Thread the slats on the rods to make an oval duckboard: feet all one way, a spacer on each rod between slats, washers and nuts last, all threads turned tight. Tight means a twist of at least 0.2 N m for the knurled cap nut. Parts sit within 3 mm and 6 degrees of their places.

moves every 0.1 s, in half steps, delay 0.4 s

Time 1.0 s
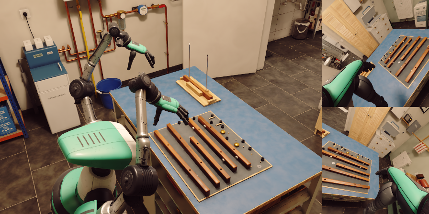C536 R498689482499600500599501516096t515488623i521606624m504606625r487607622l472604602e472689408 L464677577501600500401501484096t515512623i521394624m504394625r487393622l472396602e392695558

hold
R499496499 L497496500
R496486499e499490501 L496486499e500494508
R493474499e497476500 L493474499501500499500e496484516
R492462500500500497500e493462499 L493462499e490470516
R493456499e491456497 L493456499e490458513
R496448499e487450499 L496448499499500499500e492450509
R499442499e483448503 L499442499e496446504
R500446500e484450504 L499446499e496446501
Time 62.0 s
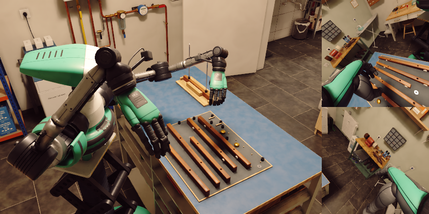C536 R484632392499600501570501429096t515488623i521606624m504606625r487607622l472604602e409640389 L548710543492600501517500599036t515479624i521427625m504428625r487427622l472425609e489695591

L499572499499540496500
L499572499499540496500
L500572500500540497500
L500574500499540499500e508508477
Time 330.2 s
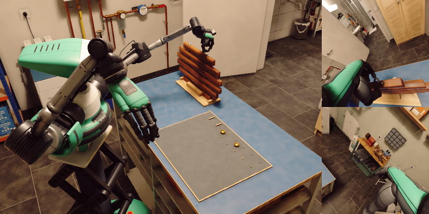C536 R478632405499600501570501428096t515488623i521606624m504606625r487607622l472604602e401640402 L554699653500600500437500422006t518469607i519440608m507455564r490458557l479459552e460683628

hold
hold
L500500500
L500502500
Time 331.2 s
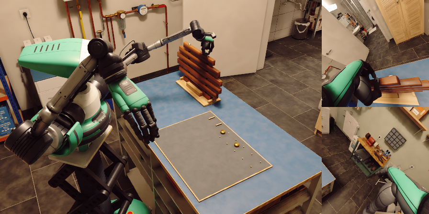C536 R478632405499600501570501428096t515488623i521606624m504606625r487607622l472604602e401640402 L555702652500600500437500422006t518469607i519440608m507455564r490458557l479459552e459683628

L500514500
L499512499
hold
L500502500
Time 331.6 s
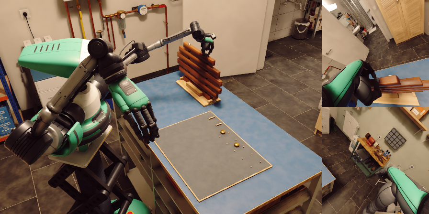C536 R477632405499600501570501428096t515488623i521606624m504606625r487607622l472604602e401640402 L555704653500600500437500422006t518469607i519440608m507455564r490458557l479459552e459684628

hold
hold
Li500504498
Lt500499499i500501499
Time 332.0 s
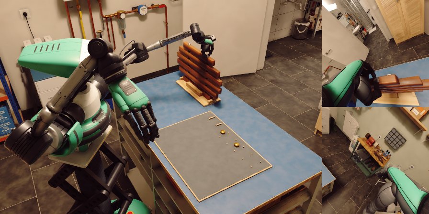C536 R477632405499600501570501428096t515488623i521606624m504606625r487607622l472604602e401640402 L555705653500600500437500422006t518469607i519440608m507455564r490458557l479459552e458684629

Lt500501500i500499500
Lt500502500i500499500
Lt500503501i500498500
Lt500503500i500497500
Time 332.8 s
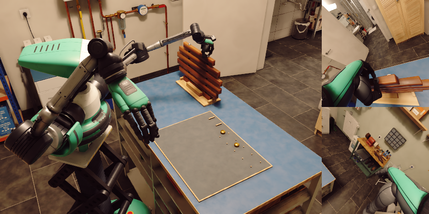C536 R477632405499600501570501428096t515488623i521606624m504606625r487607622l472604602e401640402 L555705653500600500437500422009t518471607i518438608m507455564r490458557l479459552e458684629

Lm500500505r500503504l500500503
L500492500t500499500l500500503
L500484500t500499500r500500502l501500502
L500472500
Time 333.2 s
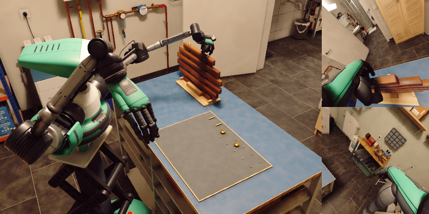C536 R478632405499600501570501428096t515488623i521606624m504606625r487607622l472604602e401640402 L555706653500600500437500422017t517476607i517432608m507456570r490460561l478461556e458684629

L500464500500498500500r500499501l501500501
L500468500r500499501l500500501
L499478499r500499501
Lm500500501r500499501
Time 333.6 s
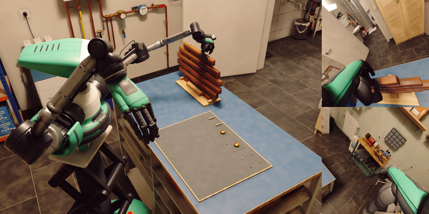C536 R478632405499600501570501428096t515488623i521606624m504606625r487607622l472604602e401640402 L555703653500600500437500422016t517475607i517432608m507456574r490461564l479461559e459683628

L500496500
hold
hold
hold
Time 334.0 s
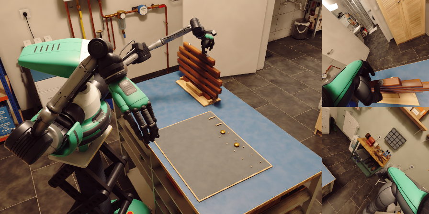C536 R478632405499600501570501428096t515488623i521606624m504606625r487607622l472604602e401640402 L555698652500600500438500422016t517474606i517432608m507456574r490460565l479461560e461683627

Lt501503504i499496506m499501504
Lt501512513i500485515m499496522
Lt501524517i501471516m498472543
Lt500531512i504471509m499448543
Lt498524504i506480501m499449526
Lt497513499i506492498m503464507
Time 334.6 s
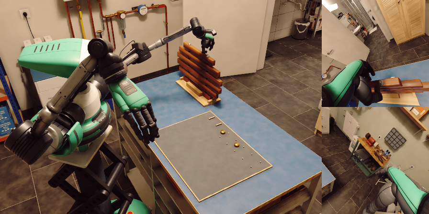C536 R478632405499600501570501428096t515488623i521606624m504606625r487607622l472604602e401640402 L555698653500600500437500422022t518478612i516425616m506457582r490460566l479461560e461683627

Lt498505498m502483500
Lt499503499
hold
hold
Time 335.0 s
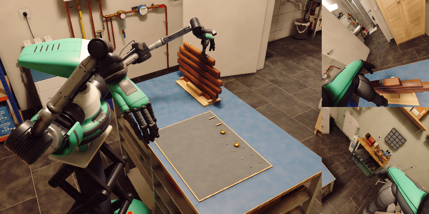C536 R478632405499600501570501428096t515488623i521606624m504606625r487607622l472604602e401640402 L555698653500600500437500422096t516510624i522395625m505401626r490460566l479461560e461683627

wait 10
L494484497t500490502i500502500m500506501
L487464493t500484502i500508500m500511501
L481444485t500484501i500508499m500512500
L479434473500502500500t500489500m500511500
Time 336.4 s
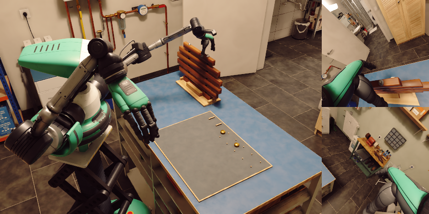C536 R478632405499600501570501428096t515488623i521606624m504606625r487607622l472604602e401640402 L555698653500600500437500422096t515513623i524398626m506394625r490460566l479461560e461683627

L483446461t499490500i500507499m500511500
L491470449501504501500t499488500i500511500m500512500
L504504436500506503500t500488500i500513500m500512500
L515530425499506501500t500490500i500512500m500512500
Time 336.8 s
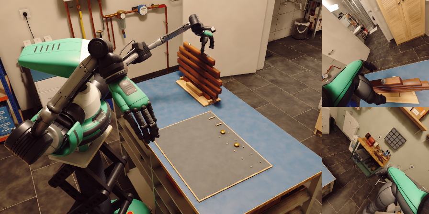C536 R478632405499600501570501428096t515488623i521606624m504606625r487607622l472604602e401640402 L552690650500600500437500422075t516496625i523408626m506406625r490460566l479461560e462681626

L522552418499506501500t500502500i500501500m500501500
L525560412500506500500t500496499i500503500m500503499r500500499l500500499
L526564411500506500500t500500499i500502500m500503500r500500501l501500500e510512493
L526564411497508500500t500496500i500505500m500505500r500500501
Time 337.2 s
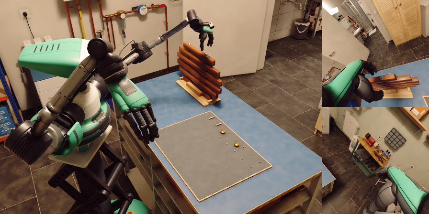C536 R477632405499600501570501428096t515488623i521606624m504606625r487607622l472604602e401640402 L551686639500600500435500424048t515483625i523420625m506420626r490460566l479461560e463682626

L526562411497508500500t501500500i500501500m500501500
L525564409499508501500t501493499i500503499m500503499r500500499l500500499
L526564411500506500500t500499500i500502500m500501500r499500500l499500500
L526564411500506500500t500497500i500502500m500502500r500500499
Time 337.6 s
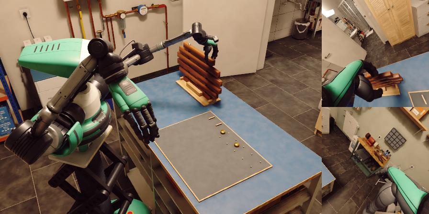C536 R478632405499600501570501428096t515488623i521606624m504606625r487607622l472604602e401640402 L557698621500600501432500427041t515480624i523424625m506425625r490460566l479461559e465685624

L526564411499506499500t500492499i500505500m500505499r500499498l500500498
L526562411499508499500t500501500i500501500m501500500r500500501l501500500
L526564411500508500500m500499500r500500501
L526562411500506500500e534522454
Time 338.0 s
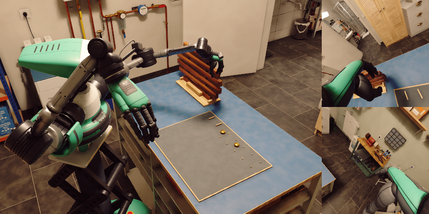C536 R478632405499600501570501428096t515488623i521606624m504606625r487607622l472604602e401640402 L562712603499600500428500430034t515477624i523427625m506428625r490460566l478461559e472689618

L526562411499506499500e534520452
L526562411499508499500e532522447
L525562409500508500500e532522442
L526562411500506500500e531524435
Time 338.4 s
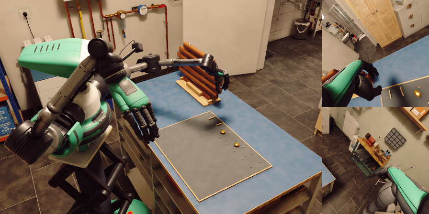C536 R477632405499600501570501428096t515488623i521606624m504606625r487607622l472604602e401640402 L568725584499600500425500434033t515477624i523429625m506429625r490460566l479461559e479695610

L526562411499506499500
L525564412499506499500
L525566418499506499500
L522570426500508500500
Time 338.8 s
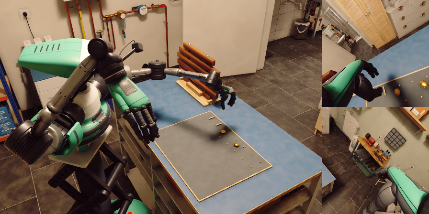C536 R478632405499600501570501428096t515488623i521606624m504606625r487607622l472604602e401640402 L574738565499600500422499438034t515478624i523429625m506428625r490460566l479461559e486699597

L518570439
L512566453500506497500
L510548470
L507528484
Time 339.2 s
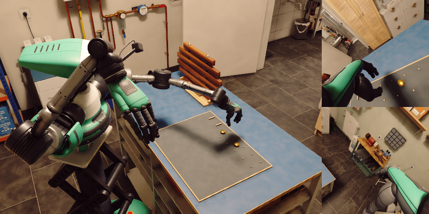C536 R478632405499600501570501428096t515488623i521606624m504606625r487607622l472604602e401640402 L579752548499600500419499441034t515478624i523429625m506428625r490460566l479461559e490704582

L503512491
L500504497500502500500
hold
hold
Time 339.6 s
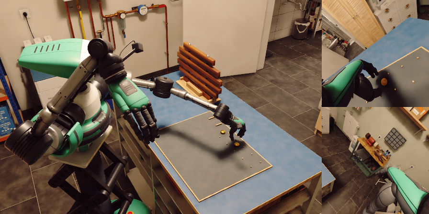C536 R478632405499600501570501428096t515488623i521606624m504606625r487607622l472604602e401640402 L582764539499600500417500444034t515478624i523429625m506428625r490460566l479461559e490708573

hold
L501508501
L503518503
L503528503499498499500
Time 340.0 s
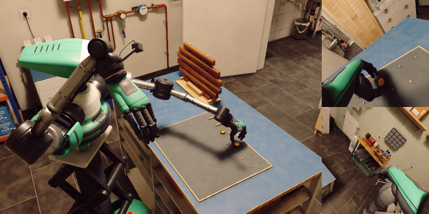C536 R478632405499600501570501428096t515488623i521606624m504606625r487607622l472604602e401640402 L582765539499600500417500445034t515478624i523429625m506428625r490460566l479461559e490708572

L504532501
L504528501
L501522501
L500514500
L499510499
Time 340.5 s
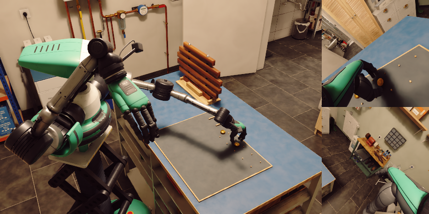C536 R478632405499600501570501428096t515488623i521606624m504606625r487607622l472604602e401640402 L582770539500600500417500444034t515478624i523429625m506428625r490460566l479461559e490710571

hold
L499502501
hold
hold
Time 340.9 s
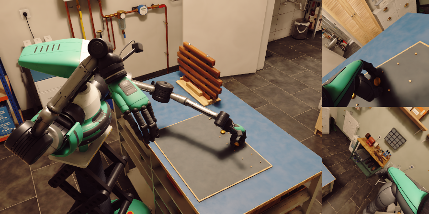C536 R478632405499600501570501428096t515488623i521606624m504606625r487607622l472604602e401640402 L583774539500600500417500444034t515478624i523429625m506428625r490460566l479461559e489711569

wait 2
L500500500
L500502500
hold
L500502500
hold
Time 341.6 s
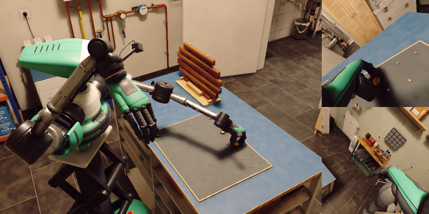C536 R478632405499600501570501428096t515488623i521606624m504606625r487607622l472604602e401640402 L583775539500600500417500444034t515478624i523429625m506428625r490460566l479461559e489711569

L500502500
hold
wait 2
L500500503
L500500503503500500500t500501501
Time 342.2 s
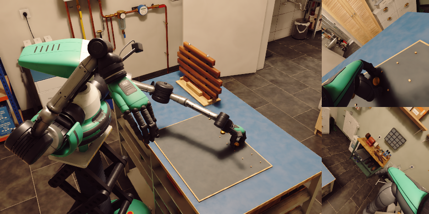C536 R477632405499600501570501428096t515488623i521606624m504606625r487607622l472604602e401640402 L583775539500600499417500444034t515478624i523429625m506428625r490460566l479461559e489711569

L501500504
hold
Lt499500500
Lt499496500i500502500m500502500
L500500500t499493499i500504500m500504500
Lm500504500
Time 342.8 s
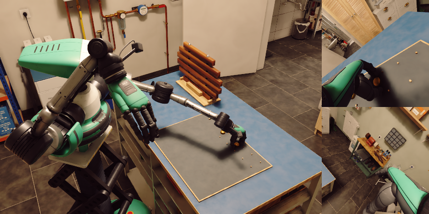C536 R477632405499600501570501428096t515488623i521606624m504606625r487607622l472604602e401640402 L583775540500600500417500444036t516479625i523429625m506428625r490460566l479461559e489711569

Lt499494499i500504500m500504500
Lt500496500i500504500m500504500
Li500504500m500504500
Lt500497500i500504500m500504500
Lt500499500i501500500m501500500
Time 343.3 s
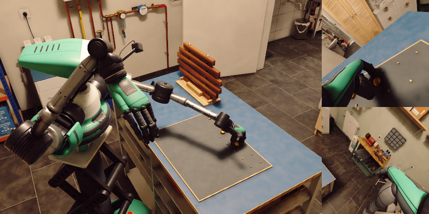C536 R478632405499600501570501428096t515488623i521606624m504606625r487607622l472604602e401640402 L583775540500600501417500444025t515473624i523433625m506433625r490460566l479461559e489711568

Lt500495499i500501499m500501499r500500499l500500499
Lt501491497i499503498m500503498r500500497l500500497
Lt501489497i499505499m499505498
Lr500500497l501500497
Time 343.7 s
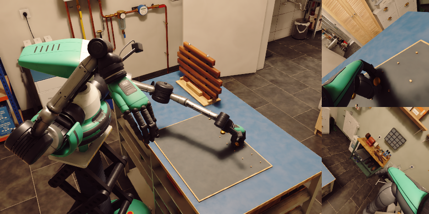C536 R477632405499600501570501428096t515488623i521606624m504606625r487607622l472604602e401640402 L583775540500600501417500444021t515472625i524436626m506436625r490460566l479461559e489711568

Li499506499r500500497l501499498
Lm500505499l501499498
Lr500500497l500500498
L499496501
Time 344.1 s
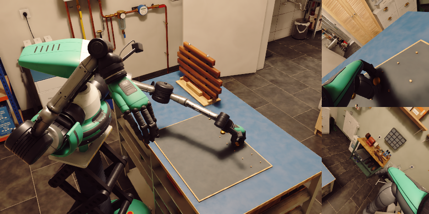C536 R478632405499600501570501428096t515488623i521606624m504606625r487607622l472604602e401640402 L583775540500600501417500444019t515469624i524436625m506436625r490460563l479461556e489711568

L497480503r500499497l500500498
L499460507
L496432518499498499500
L492414531499494501500r499499498l500499499
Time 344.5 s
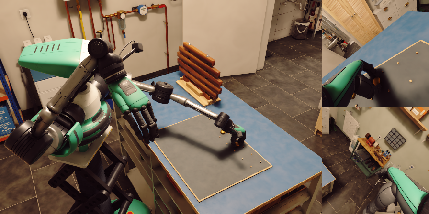C536 R478632405499600501570501428096t515488623i521606624m504606625r487607622l472604602e401640402 L583775540500600501417500444019t515470624i523436625m506436625r490460560l479460554e489711569

L486408551499490501500
L484410565500486500500
L479420581500484500500r500498499l500499499e492470568
L478424588499482501500
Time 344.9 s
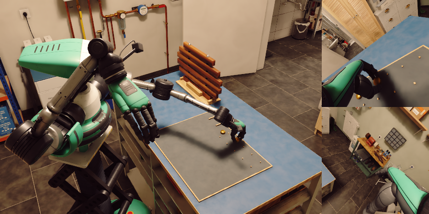C536 R478632405499600501570501428096t515488623i521606624m504606625r487607622l472604602e401640402 L582763543500600500418500442019t515470624i523436625m506436625r490459557l479460552e490708576

L475426594500480503500
L475428594501480501500
L477428595501480501500
L477428595500478500500
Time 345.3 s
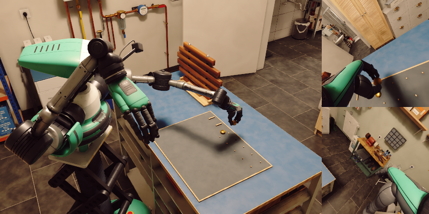C536 R478632405499600501570501428096t515488623i521606624m504606625r487607622l472604602e401640402 L578745558501600499425500434019t515470624i523436625m506436625r490457556l478458551e488702590

L477426595500478500500
L475426594501480501500
L477428592500480503500e482466535
L477428592500480503500
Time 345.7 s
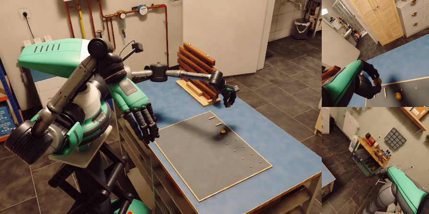C536 R478632405499600501570501428096t515488623i521606624m504606625r487607622l472604602e401640402 L573731577501600500435500424019t515470624i523436625m506436625r490457556l478458551e484698601

L478426594501480501500
L478426594500480500500
L477428592500480500500
L475430594500480500500
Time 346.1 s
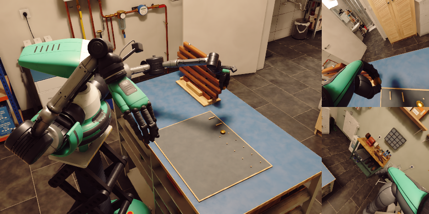C536 R478632405499600501570501428096t515488623i521606624m504606625r487607622l472604602e401640402 L568716596500600499447500415019t515470624i523436625m506436625r490457556l478458551e480691609

L477436595503480500500
L475444599503480500500
L475458602503480500500
L474472603500480500500
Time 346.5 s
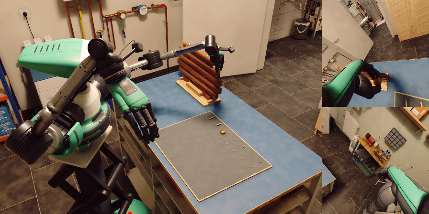C536 R478632405499600501570501428096t515488623i521606624m504606625r487607622l472604602e401640402 L563701615500600499459499409019t515470624i523436625m506436625r490457556l478458551e477686613

L473488605500480500500
L475498599501482499500
L482502578501486499500e489490511
L488502550501490499500e494488509
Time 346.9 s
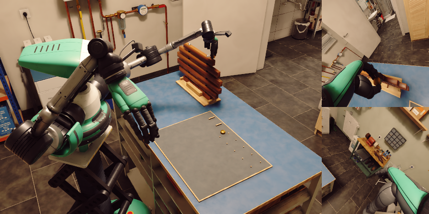C536 R478632405499600501570501428096t515488623i521606624m504606625r487607622l472604602e401640402 L558692636500600499473499404019t515470624i523436625m506436625r490457556l478458551e475682615

L495500523
hold
L500498500501500501500
hold
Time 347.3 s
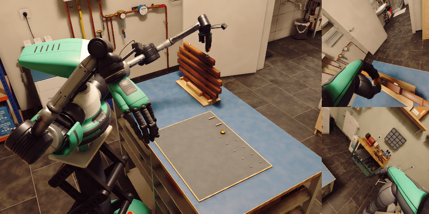C536 R478632406499600501570501428096t515488623i521606624m504606625r487607622l472604602e401640402 L554692653500600499483499401019t515470624i523436625m506436625r490457556l478458551e473680618

Lt499491498m500505498
hold
L499500499
L496502499
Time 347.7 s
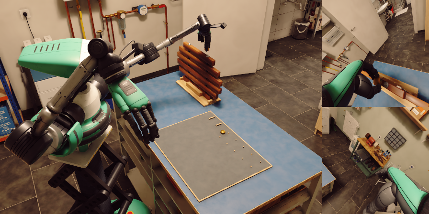C536 R478632405499600501570501428096t515488623i521606624m504606625r487607622l472604602e401640402 L553692653500600500484500401019t515470624i523436625m506436625r490457556l478458551e473679618

L493506499
L487512496
L484518493t502490498
L486516494
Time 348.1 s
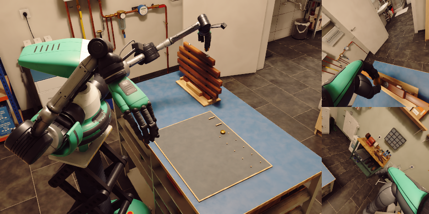C536 R478632405499600501570501428096t515488623i521606624m504606625r487607622l472604602e401640402 L553692653500600500484500401019t514470624i523437625m506436625r490457556l478458551e472680618

L490510496
L494504497
hold
L499500499499498499500
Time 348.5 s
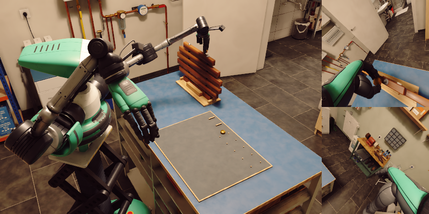C536 R478632405499600501570501428096t515488623i521606624m504606625r487607622l472604602e401640402 L551696652500600501484501401019t514470624i523436625m506436625r490457556l478458551e469682621

hold
L500498500
hold
L500498500
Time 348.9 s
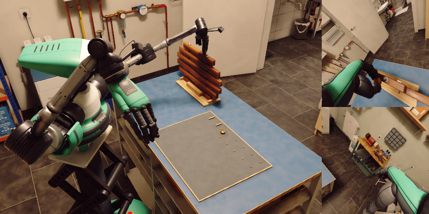C536 R478632405499600501570501428096t515488623i521606624m504606625r487607622l472604602e401640402 L550696652500600500484500401019t515470624i523436625m506436625r490457556l478458551e468682622

hold
L504498499
L513498496
L524496493
L528496491
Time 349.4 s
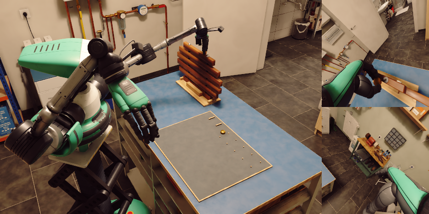C536 R478632405499600501570501428096t515488623i521606624m504606625r487607622l472604602e401640402 L550696652501600500485500401019t515470624i523436625m506436625r490457556l478458551e468682622

L523500494
L510506499
L501510504
L497512506
